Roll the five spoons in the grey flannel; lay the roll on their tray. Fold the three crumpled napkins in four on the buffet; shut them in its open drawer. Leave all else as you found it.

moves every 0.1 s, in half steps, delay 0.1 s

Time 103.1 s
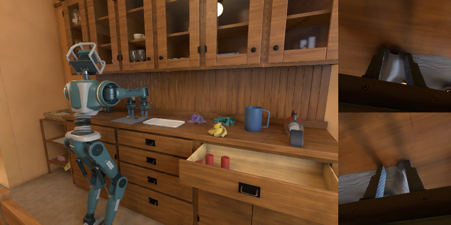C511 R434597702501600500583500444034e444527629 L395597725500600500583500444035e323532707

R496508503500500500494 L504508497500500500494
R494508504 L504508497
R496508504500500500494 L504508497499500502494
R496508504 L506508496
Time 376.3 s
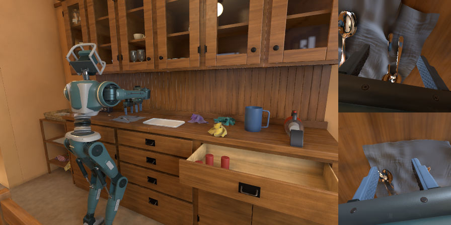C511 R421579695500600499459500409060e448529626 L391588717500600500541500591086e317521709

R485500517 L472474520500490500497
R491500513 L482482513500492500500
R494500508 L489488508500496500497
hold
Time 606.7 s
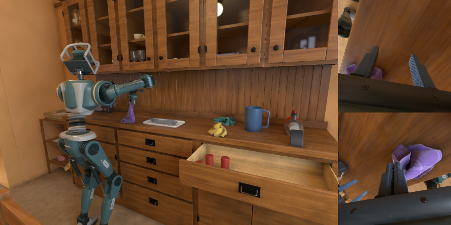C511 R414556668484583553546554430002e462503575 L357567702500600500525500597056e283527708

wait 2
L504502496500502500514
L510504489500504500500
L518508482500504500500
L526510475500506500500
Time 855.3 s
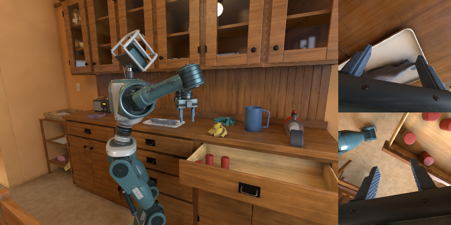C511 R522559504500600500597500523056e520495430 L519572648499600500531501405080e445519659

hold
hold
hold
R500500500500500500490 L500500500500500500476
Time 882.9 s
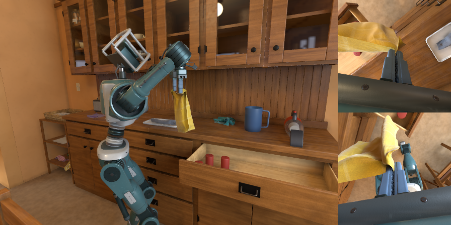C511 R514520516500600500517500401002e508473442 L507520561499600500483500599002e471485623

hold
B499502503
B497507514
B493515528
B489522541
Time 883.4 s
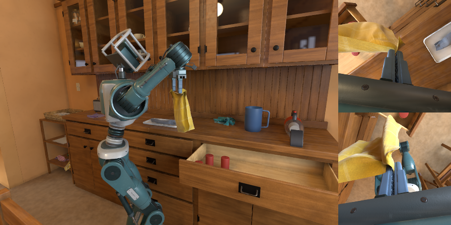C511 R513520519500600500520500402002e508474444 L505520564499600500481500598002e468485625

B486527551
B485530558
B484531561
B484530558
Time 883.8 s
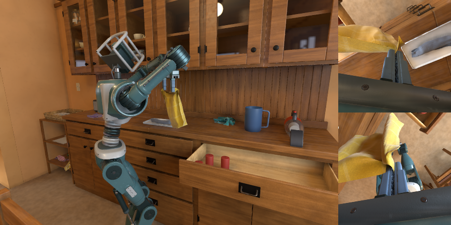C511 R502520544500600500535500406002e510473466 L486520586500600499465500594002e443485639

B486527552
B489522542
B492515530
L504500497502500501500 B496507515
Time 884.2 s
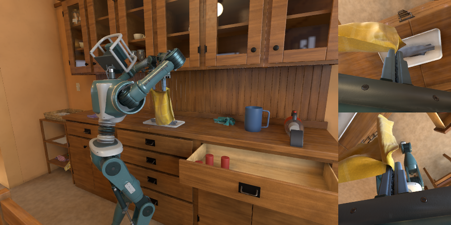C511 R488519564500600500548500412002e507473490 L467520604500600499452501588002e414485651

L504500497 B499503506
B499505506
B498512511
B497519518
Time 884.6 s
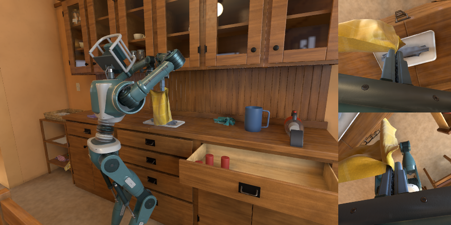C511 R486520567499600500551500414002e506473495 L463520606499600500450499586002e408485652

B495524524
B494528529
B493531532
B493534534
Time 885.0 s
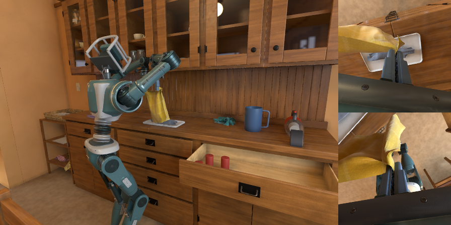C511 R475520582500600500557500418002e502473509 L450520619500600500443500582002e393485659

B493536536
B493535536
B493534535
B493532532
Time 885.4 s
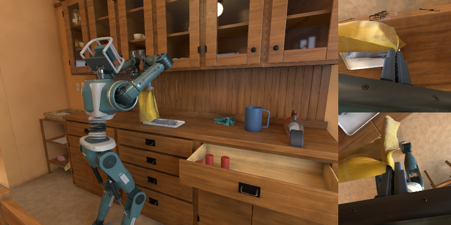C511 R458520600500600500566500424002e492473531 L429520634500600500435500576002e368485668

B494529529
B495524525
B496519520
B497514514
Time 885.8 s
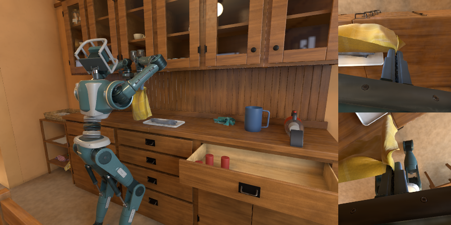C511 R443520613500600500572500430002e483473547 L411520645500600500429500570002e347485673

B499508508
B500503503
B500504502
B500509504
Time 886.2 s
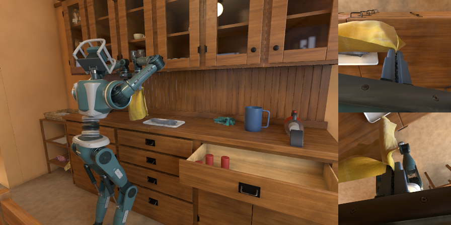C511 R440520616500600500573500432002e480473553 L407520647500600500427500569002e340485675

B500515507
B500521510
B500525512
B501529513
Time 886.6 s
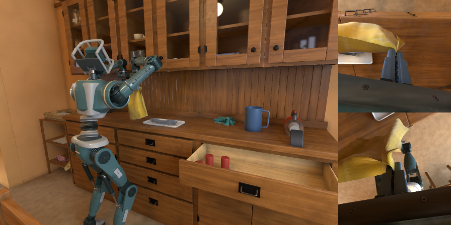C511 R433520622500600500575500434002e475473559 L399520652500600500426500567002e334485678

B501532515
B500535516
B500536517
B500536517
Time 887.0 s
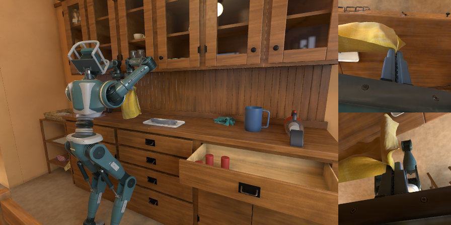C511 R419520634500600500578500437002e465473572 L384520662500600500423500563002e318485685

B500535517
B500534516
B501533515
B501530514
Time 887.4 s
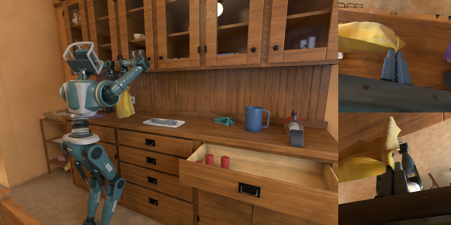C511 R403520646500600500581500441002e452473586 L367520673500600500420500559002e300485692

B500526512
B500521510
B500516508
B500511505
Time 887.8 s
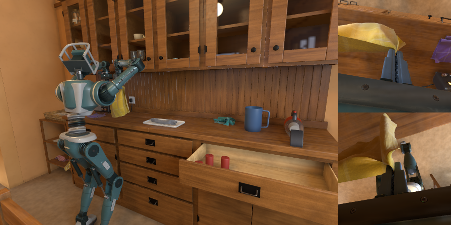C511 R392520654500600500583500444002e442473597 L355520679500600500418500557002e286485696

B500506502
hold
hold
hold
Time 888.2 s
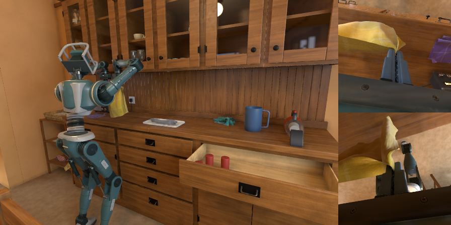C511 R390520655500600500583500444002e439473600 L352520681500600500417500556002e282485697

hold
hold
hold
hold
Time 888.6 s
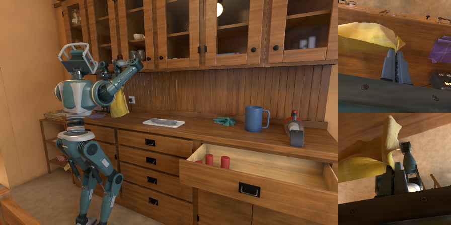C511 R390520655500600500583500444002e439473599 L352520680500600500417500556002e282485697

hold
hold
hold
hold
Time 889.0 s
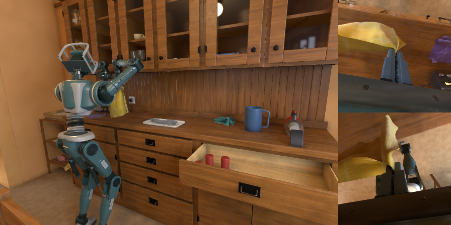C511 R390520655500600500583500444002e439473599 L352520681500600500417500556002e282485697

hold
hold
hold
hold
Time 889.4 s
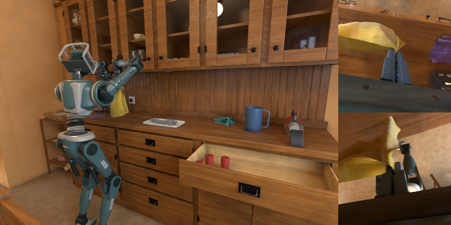C511 R390520655500600500583500444002e439473599 L352520681500600500417500556002e282485697

hold
hold
hold
hold
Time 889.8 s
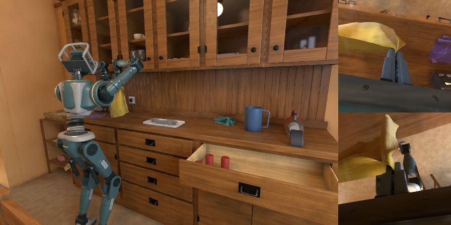C511 R390520655500600500583500444002e439473599 L352520681500600500417500556002e282485697

hold
hold
hold
hold
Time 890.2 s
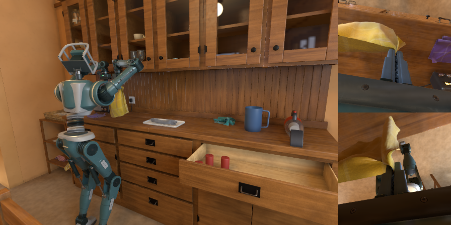C511 R390520655500600500583500444002e439473599 L352520681500600500417500556002e282485697

hold
hold
hold
hold
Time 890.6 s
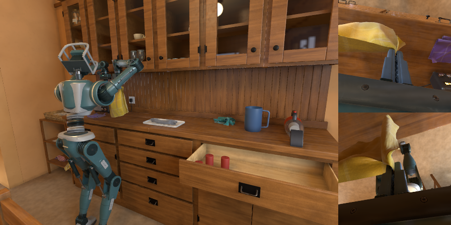C511 R390520655500600500583500444002e439473599 L352520681500600500417500556002e282485697

hold
R504502504504500497500 L504502504504500497500
R508506511506500496500 L508506511506500496500
R515512519513500493500 L514512521511500492500
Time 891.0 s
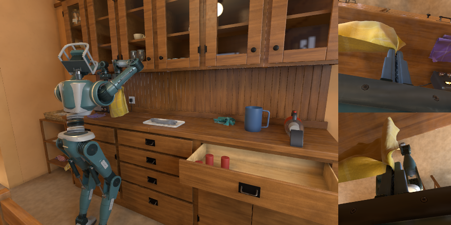C511 R390520656501600501583500444002e439473599 L353520681501600501417500556002e282485697

R522518527517500488500 L521518529517500488500
R526522533521502486500 L528522534522500484500
R529524537523502485500 L530524538524500483500
R529528539524500483500 L529528539524500483500
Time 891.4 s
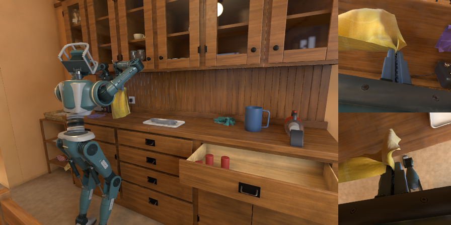C511 R395524662510598514582500443002e440474599 L358524688510598514417500556002e282487698

R527534540523500485500 L527534540523500485500
R526538542523500485500 L527538540523500485500
R528536543523500485500 L529538541522500484500
R527538540520500488500 L527538540518500487500e499514506
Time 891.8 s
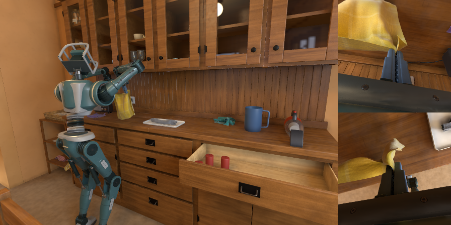C511 R401532671521593531582500443002e441476599 L364532696521593531417500556002e281490700

R524540537513500491500 L524538537513500491500
R523540534510498494500 L525540535510500494500
R523542534507498495500e502514514 L525544535507500495500
R525542535506500496500 L524542537506500496500
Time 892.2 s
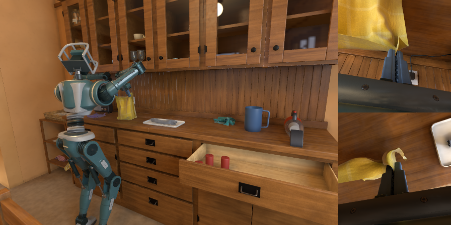C511 R407540679527588540583500444002e442479602 L370540704527588540418500557002e282494701

R523540534506500496500 L522540536504500496500
R523540534503500499500 L523540534
R523542534499500502500 L521542533499498502500
R523542534 L521542533
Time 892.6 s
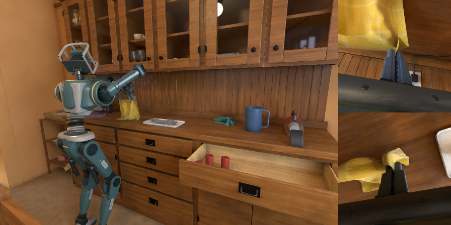C511 R412549686529586542583500444002e443483606 L375549712529586542418500557002e284500703

R523540534496500503500 L523542534496500503500
R521538533494500504500 L522540531494500504500e523516503
R520540532490500506500 L522538531491500504500
R520540530488500510500 L520536530487500507500
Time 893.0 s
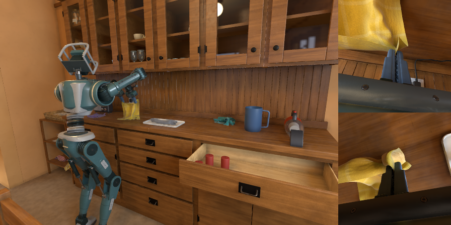C511 R417558693527589538582500443002e443489612 L380558719526589539417500556002e290504704

R520536530486500511500 L520536530484500510500
R520534530484500510500 L521536529484500510500
R519534530484498510500 L520536528486500511500
R518534527482500513500 L518534527482500513500
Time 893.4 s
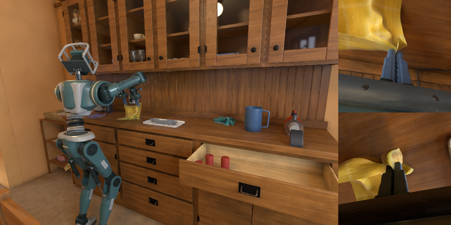C511 R422567700520594528582500443002e442496618 L384567726520594528417500556002e297509704

R515532523481500515500 L517532524479500514500
R514528521482500513500 L515528523482500513500
R513524518483500512500 L512526520483500512500
R509518513487500509500 L509518513487500509500
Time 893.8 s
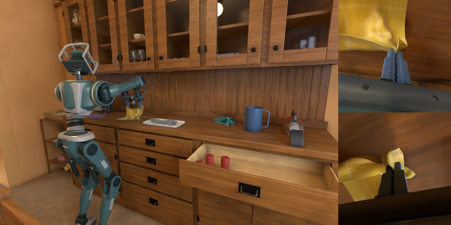C511 R425573705509599514582500443002e439504625 L388573731509599514418500557002e309514702

R504512509493500505500 L505512507493498505500
R501506503 L503504504
L499500502500500500500
R500500500
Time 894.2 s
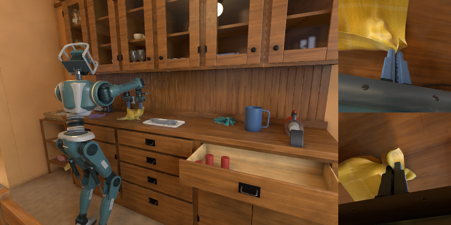C511 R426576706506599509582500443002e436508629 L389576732506599509417500556002e315517700

R502498501498500499500
R500500500
L500500500
R500500500
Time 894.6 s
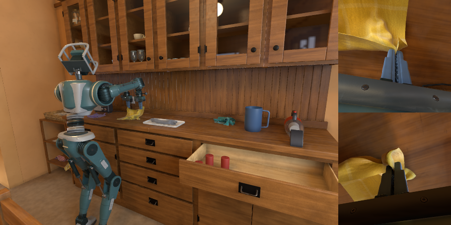C511 R426576706506599508582500443002e436508629 L389575732506599509418500557002e315517700

hold
R498498499502498501500 L499498497
R497494496504498497500 L498496495503500499500
R496486491507500495500 L496488491507500495500
R492480485513500493500 L491480487513500493500
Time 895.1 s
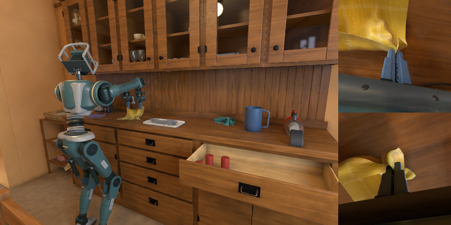C511 R426575706508599510583500444002e436507628 L388575731507599510418500557002e314516701

R488474480516500490500e519460467 L487472482516498490500e451470513
R486466475521500486500 L483466476521498486500e442468513
R483460471523500485500 L480462470522500484500e441466511
R479458467521500486500 L478460464521500486500
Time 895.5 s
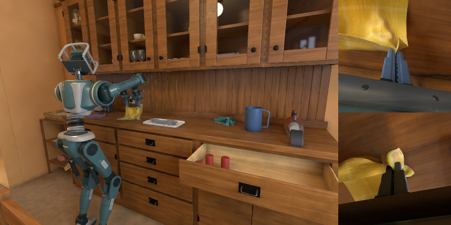C511 R423568701516596524583500444002e440499622 L385569727516596524417500556002e304511703

R478456464520500488500 L478456464518500487500
R476456463520500488500 L478456464518500487500
R476456463514500489500 L476454463516500490500
R476454463508500493500 L476454463510500494500
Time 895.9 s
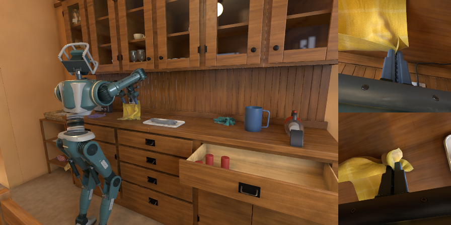C511 R418559694525589538583501444002e443490613 L380559719526589537417500556002e292505704

R476454463506500496500 L476454463506500496500
R476454463504500497500 L474454462504500497500
R474454462 L474454462503500499500
R472454461 L474454462e480468490
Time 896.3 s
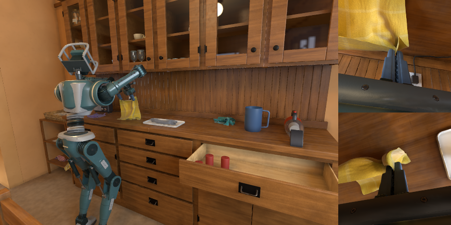C511 R412548686528587542583501444002e443484607 L375549711529586541417500556002e286500703

R475456461497500501500 L474454462496500503500
R477454461494500504500 L474454462493500505500
R474454462493500505500 L474454462493500505500
R474454462493498505500e492476476 L474454462493500505500
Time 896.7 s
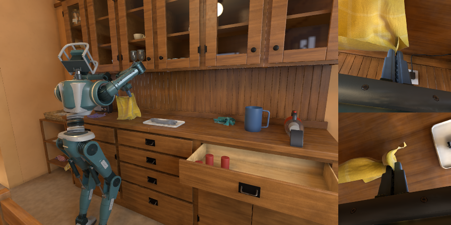C511 R407538677526588539582501443002e442479602 L369539703527588539418500557002e282494701

R473458460487498507500 L473458460487500509500
R472460457481500511500 L471460456482500513500
R471464456477500515500 L471464456478500516500
R469466455476500517500 L471464456476500517500
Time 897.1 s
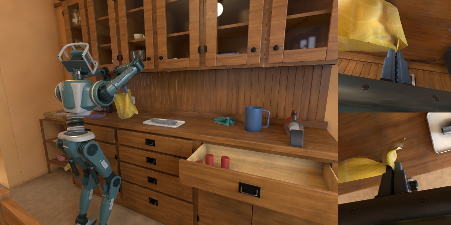C511 R400529668520593530583500444002e441474597 L363529694520593530418500557002e281489699

R471470456477500515500 L471470456477500515500e503480490
R471476456478500513500 L469476455479498514500
R470484453479500514500 L469486455479498514500
R470494453479500514500 L470494453479500514500
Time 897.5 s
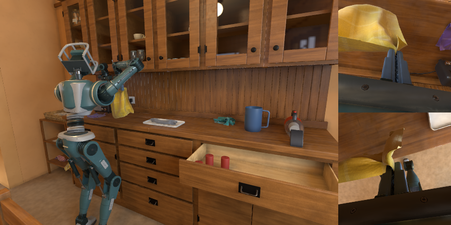C511 R394523659509599514583500444002e440473596 L356523684509599514417500556002e281485697

R470500453480500512500 L468498453479500514500
R468500453480500512500 L467498454480500512500
R471500456483500512500e500498496 L471500459483500512500
R478504464484500510500 L475504465486500511500
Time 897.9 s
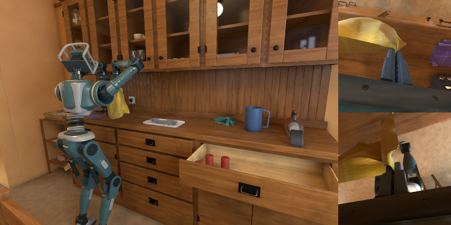C511 R387523648499600500583501444002e441473596 L349522674500600499418500557002e280485697

R484514474487500507500 L480514472489500508500
R486524479491500504500 L486526479493500505500
R488530483494500504500 L488532483493500505500
R490532484496500504500 L490530484493500505500
